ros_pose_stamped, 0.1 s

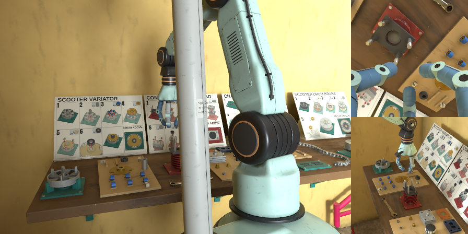R 419 35 195, 0 -1 -100, 0 100 -1, 32, tips 0 -27 146, 20 11 145, -20 11 145. Base. Camera -444 421 411, 88 -42 -20, -43 -90 1
pose: {position: {x: 0.4187, y: 0.0351, z: 0.1946}, orientation: {x: 0.000, y: -1.000, z: 0.003, w: 0.002}}
gripper: {position: 0.0320}
thumb: {thumb_x: 0.0000, thumb_y: -0.0266, thumb_z: 0.1459}
index: {index_x: 0.0198, index_y: 0.0111, index_z: 0.1455}
middle: {middle_x: -0.0197, middle_y: 0.0112, middle_z: 0.1455}
base: {forward: 0.0000, left: 0.0000, turn_left: 0.000}

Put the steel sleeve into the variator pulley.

pose: {position: {x: 0.4311, y: 0.0702, z: 0.1816}, orientation: {x: 0.000, y: -1.000, z: 0.000, w: 0.000}}
gripper: {position: 0.0249}
thumb: {thumb_x: 0.0000, thumb_y: -0.0256, thumb_z: 0.1469}
index: {index_x: 0.0227, index_y: 0.0131, index_z: 0.1465}
middle: {middle_x: -0.0227, middle_y: 0.0132, middle_z: 0.1465}
